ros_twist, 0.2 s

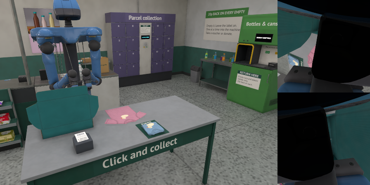R 399 -58 234, 30 2 -95, 95 -1 30, 5. L 399 50 234, 30 -3 -95, -95 0 -30, 4. Base. Camera 1962 -255 830, -84 43 -34, 46 89 -1

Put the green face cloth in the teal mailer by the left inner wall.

right_twist: {linear: {x: 0.000, y: 0.000, z: 0.000}, angular: {x: 0.00, y: 0.00, z: 0.00}}
right_gripper: {position: 0.001}
left_twist: {linear: {x: 0.000, y: 0.000, z: 0.000}, angular: {x: 0.00, y: 0.00, z: 0.00}}
left_gripper: {position: 0.001}
cmd_vel: {linear: {x: -0.004, y: -0.124}, angular: {z: 0.00}}
